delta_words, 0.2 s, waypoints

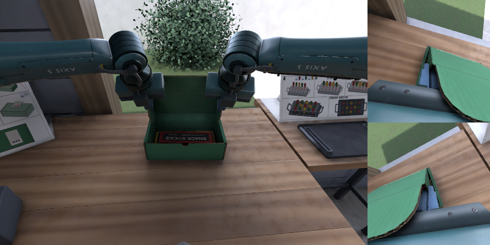R 112 280 442, 2 86 51, 99 6 -13, 2. L -105 281 446, 0 86 51, 100 -4 8, 2. Base. Camera 449, 0 61 79, 100 0 0

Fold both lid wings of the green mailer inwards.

R left 1 down 27 near 20 tipaway 14 ccw 1 tipright 2 close 2 L right 1 down 26 near 21 tipaway 13 cw 2 close 2 B500500500
